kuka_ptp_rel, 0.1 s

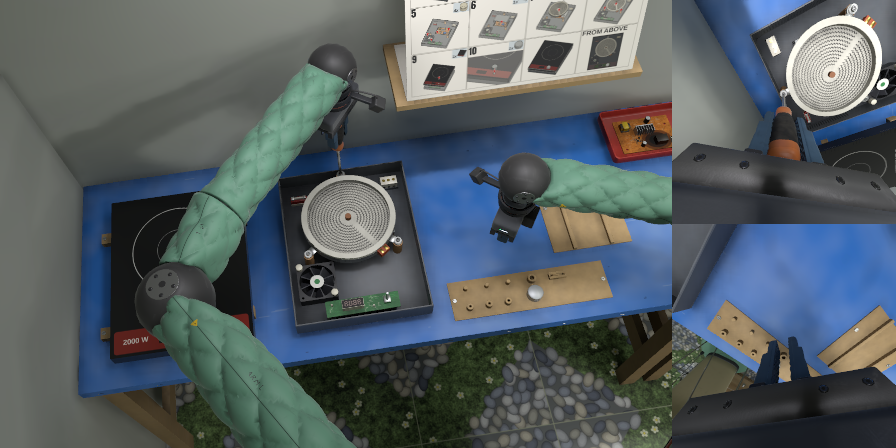R joints 54 41 -68 116 -116 99 20, 656 -122 118, 0 0 -100, 74 -67 0, 14. L joints 79 31 -83 78 81 -89 -87, 923 148 199, -1 0 -100, -72 70 1, 29. Torso joints 767. Base. Camera 105 317 1415, 46 -8 -89, -26 -96 -5

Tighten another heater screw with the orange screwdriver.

L: PTP_REL {A1 0.00, A2 -0.05, A3 -0.02, A4 0.02, A5 -0.14, A6 0.11, A7 -0.46}
L: GRIP(0.0)
